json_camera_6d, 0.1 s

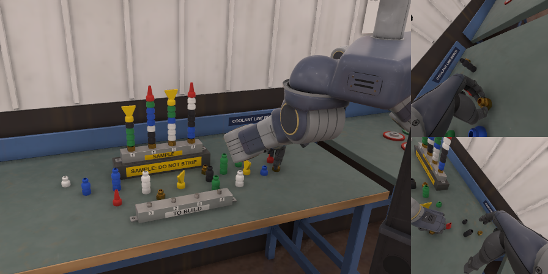R 390 -127 1442, -2 92 39, -74 -28 61, 96, tips 15 -12 123, 24 105 124, 6 106 125, -10 40 66, -21 39 60. L 286 107 1467, -7 86 51, -34 46 -82, 20, tips 15 -25 124, 23 -63 125, 6 -58 125, -10 -40 66, -22 -39 60. Base. Camera 1555, 2 -92 -40
{"right": {"position": [0.390, -0.127, 1.442], "rotation": [-0.673, 0.279, -0.685, -0.740, -0.281, 0.612], "gripper": 0.096, "thumb": [0.015, -0.012, 0.123], "index": [0.024, 0.105, 0.124], "middle": [0.006, 0.106, 0.125], "ring": [-0.010, 0.040, 0.066], "little": [-0.021, 0.039, 0.060]}, "left": {"position": [0.286, 0.107, 1.467], "rotation": [0.937, 0.231, -0.264, -0.344, 0.458, -0.820], "gripper": 0.020, "thumb": [0.015, -0.025, 0.124], "index": [0.023, -0.063, 0.125], "middle": [0.006, -0.058, 0.125], "ring": [-0.010, -0.040, 0.066], "little": [-0.022, -0.039, 0.060]}, "base": [0.000, 0.000, 0.000]}

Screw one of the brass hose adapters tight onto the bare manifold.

{"right": {"position": [0.390, -0.127, 1.442], "rotation": [-0.672, 0.280, -0.685, -0.740, -0.281, 0.611], "gripper": 0.096, "thumb": [0.015, -0.012, 0.123], "index": [0.024, 0.106, 0.124], "middle": [0.005, 0.106, 0.125], "ring": [-0.010, 0.040, 0.066], "little": [-0.021, 0.039, 0.060]}, "left": {"position": [0.286, 0.108, 1.467], "rotation": [0.937, 0.231, -0.264, -0.344, 0.458, -0.820], "gripper": 0.010, "thumb": [0.015, -0.035, 0.122], "index": [0.023, -0.057, 0.124], "middle": [0.006, -0.056, 0.123], "ring": [-0.010, -0.040, 0.064], "little": [-0.021, -0.040, 0.058]}, "base": [0.000, 0.000, 0.000]}
